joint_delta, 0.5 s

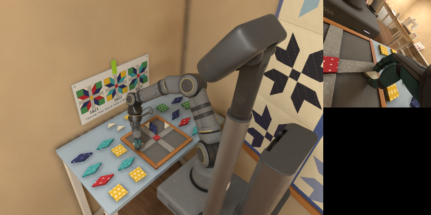R joints 26 39 38 98 6 74 -131, 401 89 848, 0 0 -100, -74 67 0, 29, tips 12 18 104, 18 58 105, 4 61 106. Torso joints 488. Base. Camera -220 557 1691, 55 -55 -63, -70 -72 1

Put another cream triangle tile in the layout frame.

R521481496475527521529515t500493500i500509500m500508499 B500500500
